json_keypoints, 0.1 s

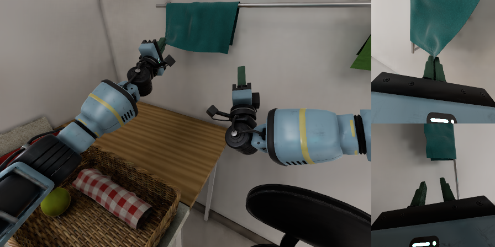R 692 -69 1223, 86 3 52, -51 23 83, 33. L 821 215 1289, 91 -12 41, 39 -14 -91, 2. Base. Head 10 35. Camera 168 15 1392, 81 14 -57, 17 -99 0
{"right": {"points": [589.1, -72.0, 1161.4, 705.3, -74.8, 1201.4, 678.3, -62.5, 1245.5]}, "left": {"points": [712.6, 229.3, 1240.6, 825.6, 213.9, 1279.6, 817.1, 217.0, 1299.4]}, "base": [0.0, 0.0, 0.000], "head": [0.173, 0.610]}

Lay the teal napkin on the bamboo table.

{"right": {"points": [588.9, -72.0, 1161.4, 705.1, -74.7, 1201.3, 678.1, -62.4, 1245.4]}, "left": {"points": [718.6, 208.0, 1240.0, 830.9, 189.9, 1279.2, 823.3, 193.0, 1297.5]}, "base": [0.0, 0.0, 0.027], "head": [0.172, 0.607]}
